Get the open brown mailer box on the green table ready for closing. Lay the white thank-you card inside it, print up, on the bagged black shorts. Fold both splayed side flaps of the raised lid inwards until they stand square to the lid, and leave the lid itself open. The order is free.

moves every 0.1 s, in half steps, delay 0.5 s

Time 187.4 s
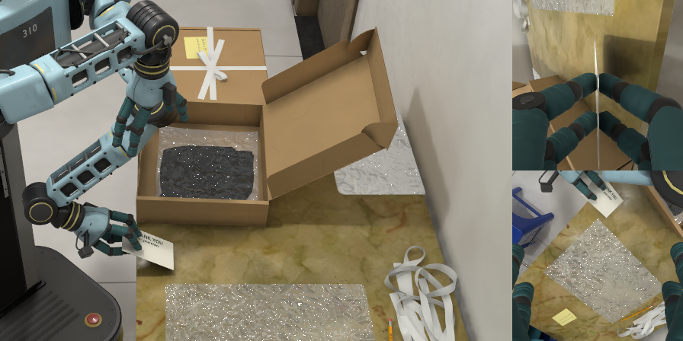C545 R480758529500600500565500576111t519434631i519566631m481566631r481434631e417715487 L471844536583555507445583495000t519505630i519493631m481494630r481506630e480769564

hold
hold
L504492511501496498500
L509482524501492498500
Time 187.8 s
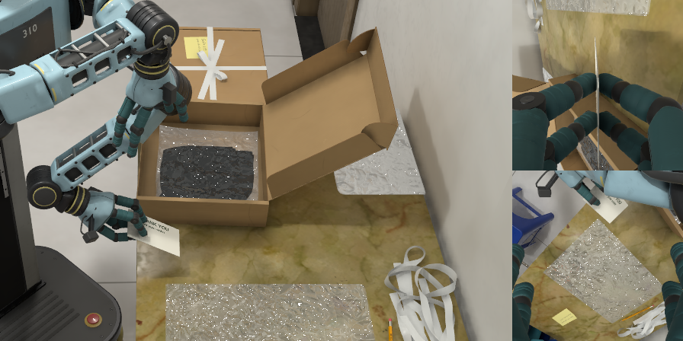C545 R480758529500600500565500576111t519434631i519566631m481566631r481434631e417715487 L473835536583555507445584496000t519505630i519493631m481494630r481506630e482761562

L522466545500486496500e526470511
L534454567501480492500e529446508
L546454588502474490500e530426507
L554460605505470489500e524418504
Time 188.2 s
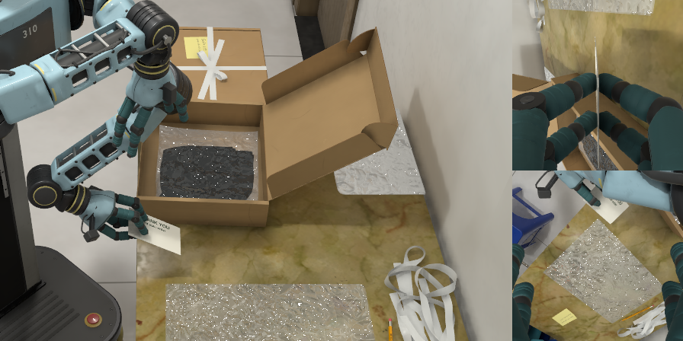C545 R480758529500600500565500576111t519434631i519566631m481566631r481434631e417715487 L474834536584554508446584496000t519505630i519493631m481494630r481506630e482761562

L563474620505468489500e526426511
L568486628503466488500
L570496634503466488500
L570504634503466488500
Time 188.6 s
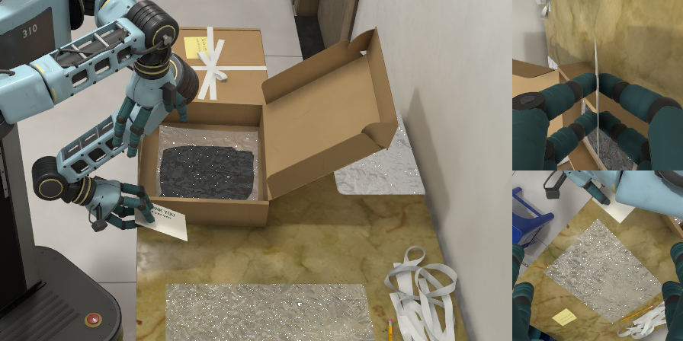C545 R480758529500600500565500576111t519434631i519566631m481566631r481434631e417715487 L478829545584552514448585492000t519505630i519493631m481494630r481506630e486755563

L566514628505470489500
L559526618504474491500e555526574
L550544603e554554590
L543558591502488496500e550576603
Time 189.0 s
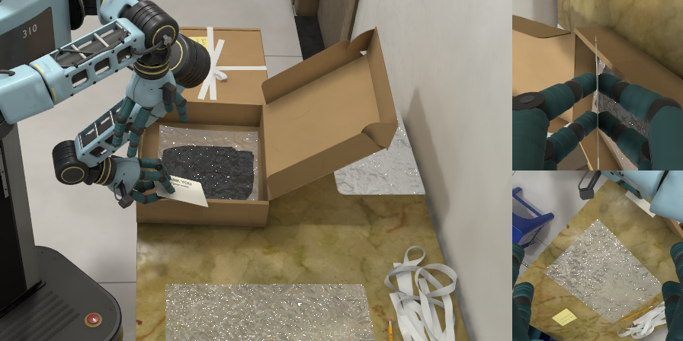C545 R479758529500600500565500576111t519434631i519566631m481566631r481434631e417715487 L488826563583547528455588485000t519505630i519493631m481494630r481506630e491745567

L536568577e537578595
L527572562e522574580
L518566543e508562556
L510560526e500550535
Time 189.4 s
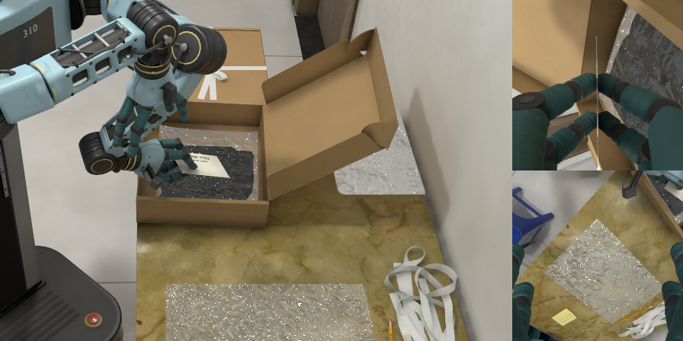C545 R480758529500600500565500576111t519434631i519566631m481566631r481434631e417715487 L497829581581543540462590481000t519505630i519493631m481494630r481506630e499748577

L505546513t500494497
L499532506
L499518502
hold
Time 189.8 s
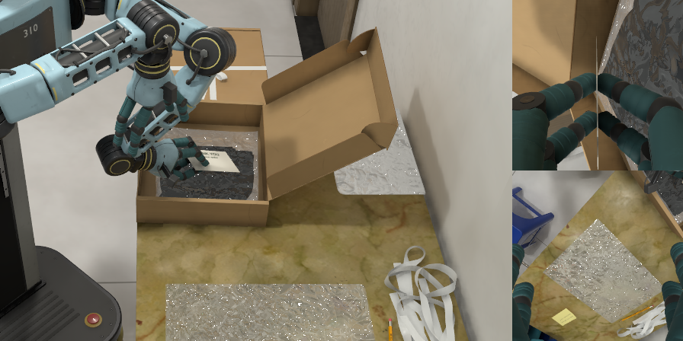C545 R480758529500600500565500576111t519434631i519566631m481566631r481434631e417715487 L502840592580542543463591480000t519505630i519493631m481494630r481506630e504760590

hold
hold
hold
L494500499498500505500t500497499i500506497m500506497r500495498
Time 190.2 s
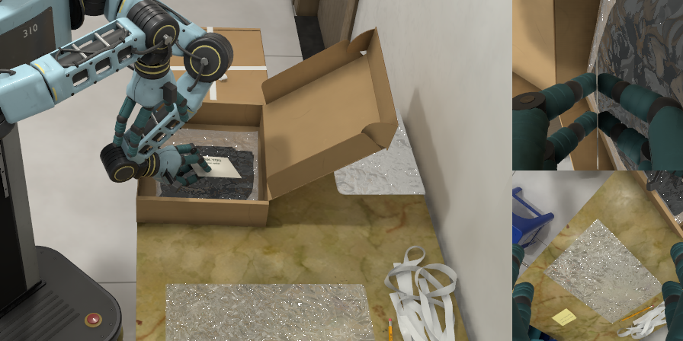C545 R480758529500600500565500576111t519434631i519566631m481566631r481434631e417715487 L503846593580542543463591480000t519505630i519493631m481494630r481506630e503764592

L493502497496502509500t500501500i500501500m500501500r500501500
L491502496491502516500t500502500i500498500m500498500r500502500
L489502495489500519500t500504500i500496500m500496500r500504500
L487504494488500521500t500510500i500489500m500489500r500510500
L485504494488500521500t500520500i500480500m500480500r500519500
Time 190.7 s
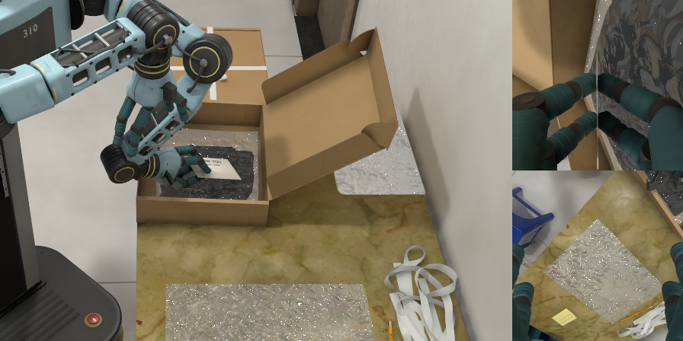C545 R480758529500600500565500576111t519434631i519566631m481566631r481434631e417715487 L503846593580542543463591480000t519506630i519493631m481494630r481506630e503765592

L478502490488500521500i500483500
L469500486488500521500t500510500m500489500r500511500
L462498481489500519500i500496500
L459498480489500519500t500501501
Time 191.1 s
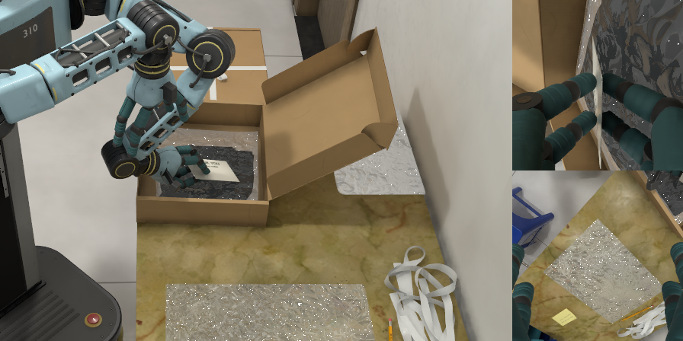C545 R480758529500600500565500576111t519434631i519566631m481566631r481434631e417715487 L502847592576551540455586476006t519511630i519489631m481489631r481511630e505762594

L461498480492500518500
L466500483494500515500
L476500489495500511500r500501501
hold
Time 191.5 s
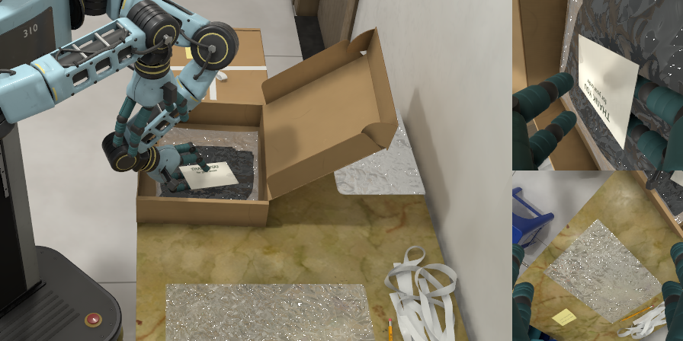C545 R480758529500600500565500576111t519434631i519566631m481566631r481434631e417715487 L498848591570562536446579471039t519527630i519472631m481473631r481527630e506759596

hold
hold
L498498499
hold
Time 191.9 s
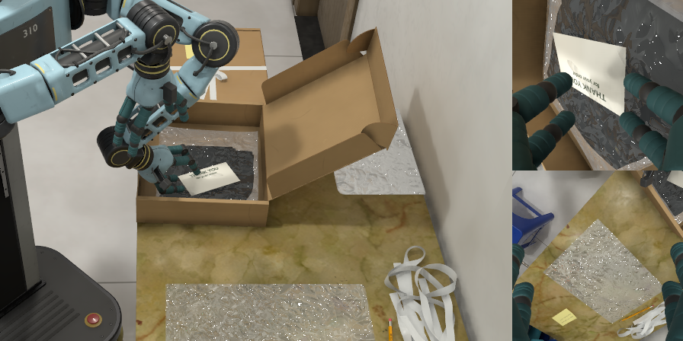C545 R480758529500600500565500576111t519434631i519566631m481566631r481434631e417715487 L493848588564569534439573468040t519528631i519472631m481472631r481528631e506758596

L498496499t500506500i500494500m500494500r500505500
L497486501t500517500i500482500m500482500r500517500
L497472501t500528500i500471500m500471500r500528500
L499446502t500531500i500471501m500471501r500529501
L500422500t500524498i500477499m500477499r500523499
L505402498t500517497m500487499
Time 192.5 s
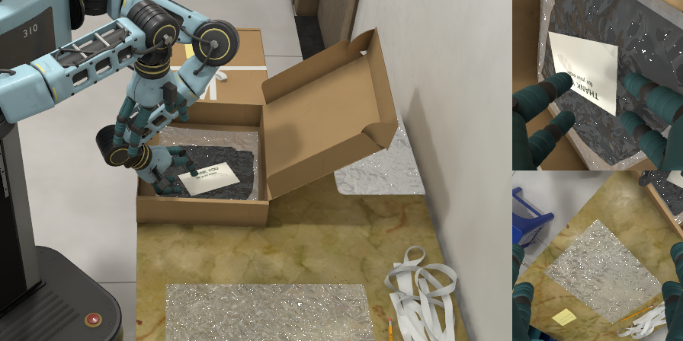C545 R480758529500600500565500576111t519434631i519566631m481566631r481434631e417715487 L492848587563570533438571468040t519528631i519472631m481472631r481529631e506758596

L515388496501500498500t500507498
L527378492t500499500
L537374490t500496501
L542374490
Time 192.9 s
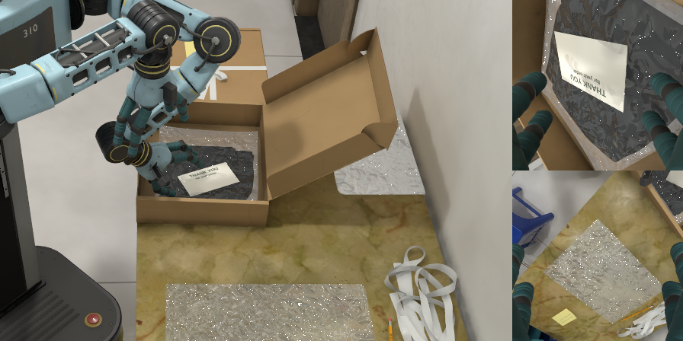C545 R480758529500600500565500576111t519434631i519566631m481566631r481434631e417715487 L492843588563570533438571467100t519560632i519443632m481443632r481557633e508754598

L542380490
L535398491
L526422492
L515452496
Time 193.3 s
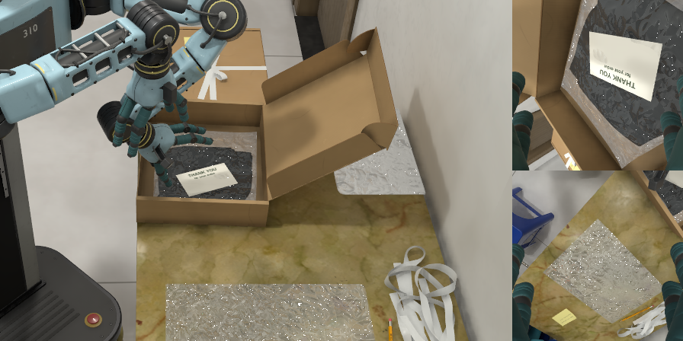C545 R480758529500600500565500576111t519434631i519566631m481566631r481434631e417715487 L495827587563570533438571467112t519568630i519434631m481434631r481565631e510741605

hold
L501488498
hold
hold
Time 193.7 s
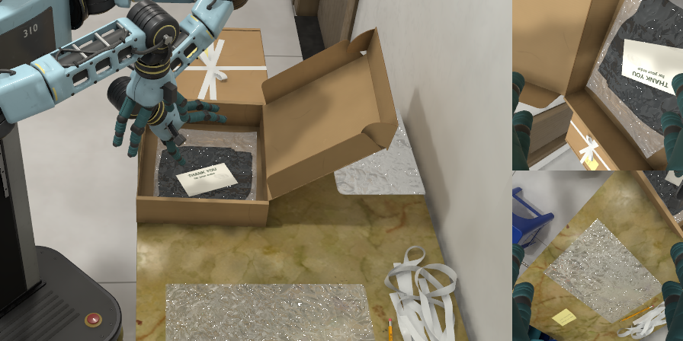C545 R480758529500600500565500576111t519434631i519566631m481566631r481434631e417715487 L501810585563570533438571467112t519567631i519434631m481434631r481565631e510730616

hold
hold
hold
hold
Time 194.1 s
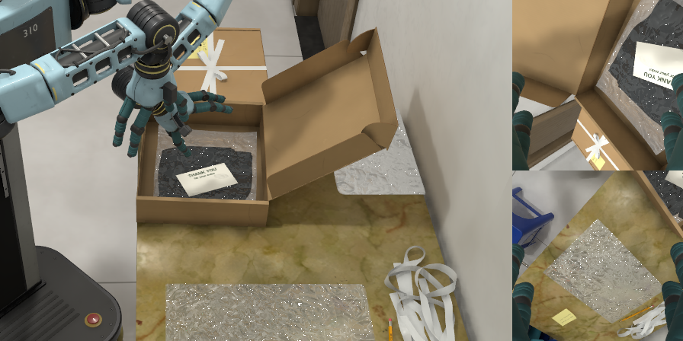C545 R480758529500600500565500576111t519434631i519566631m481566631r481434631e417715487 L503806585564570533438572468112t519567631i519434631m481434631r481565631e509728617

hold
hold
hold
hold
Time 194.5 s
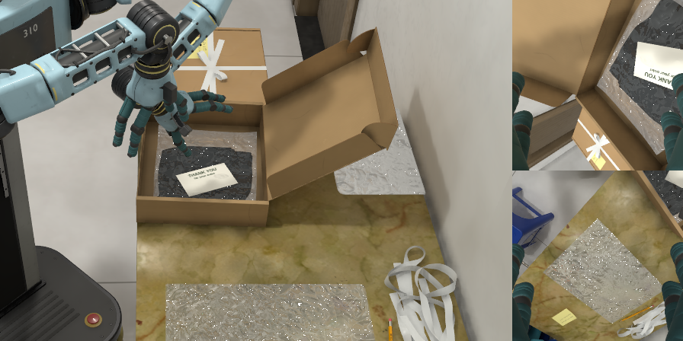C545 R480758529500600500565500576111t519434631i519566631m481566631r481434631e417715487 L503805585564570533438572468112t519567631i519434631m481434631r481565631e509728617

hold
hold
hold
hold
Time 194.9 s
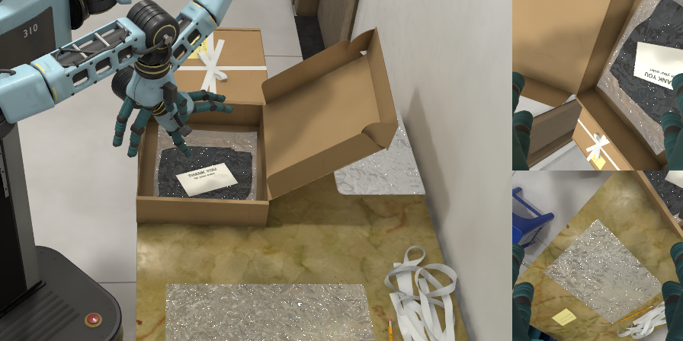C545 R480758529500600500565500576111t519434631i519566631m481566631r481434631e417715487 L503805585564570533438572468112t519567631i519434631m481434631r481565631e509728617

done
